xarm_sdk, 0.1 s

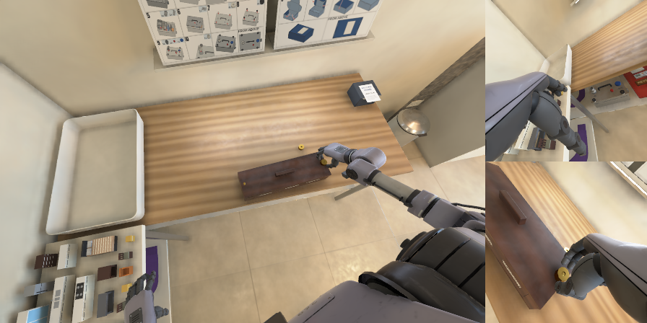R 311 -527 894, 0 -1 -100, 99 10 0, 34, tips 15 22 124, 23 72 125, 5 71 125, -11 40 66, -27 38 59. L 224 271 1000, 12 0 -99, -99 0 -12, 96, tips 15 12 123, 26 -105 124, 5 -106 125, -16 -106 122, -40 -102 103. Base. Head -31 68. Camera 209 -30 1731, 33 -20 -92, -52 -85 0
right.set_servo_cartesian([310.5, -527.1, 894.4, -179.9, 0.3, 95.8])
right.set_gripper_position(305)
right.move_thumb(15.0, 22.0, 124.3)
right.move_index(22.7, 71.7, 125.0)
right.move_middle(5.0, 71.1, 125.0)
right.move_ring(-11.3, 40.4, 65.7)
right.move_little(-27.1, 37.7, 59.3)
left.set_servo_cartesian([223.8, 270.9, 1000.3, -172.9, 0.1, -90.1])
left.set_gripper_position(850)
left.move_thumb(15.0, 12.0, 123.1)
left.move_index(25.9, -105.4, 124.4)
left.move_middle(5.0, -106.2, 125.3)
left.move_ring(-16.1, -106.3, 121.7)
left.move_little(-39.7, -102.0, 103.2)
base.move(0.0, 0.0, 0.0)
head.move(-31.4, 67.6)

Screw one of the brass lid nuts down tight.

right.set_servo_cartesian([310.5, -527.1, 893.5, -179.9, 0.2, 95.7])
right.set_gripper_position(301)
right.move_thumb(15.0, 22.1, 124.3)
right.move_index(22.6, 71.7, 125.0)
right.move_middle(5.0, 70.1, 125.0)
right.move_ring(-11.6, 41.2, 65.0)
right.move_little(-27.3, 37.4, 58.9)
left.set_servo_cartesian([224.1, 271.0, 1000.5, -172.9, 0.1, -90.1])
base.move(0.2, -0.2, 0.0)
head.move(-31.2, 67.6)
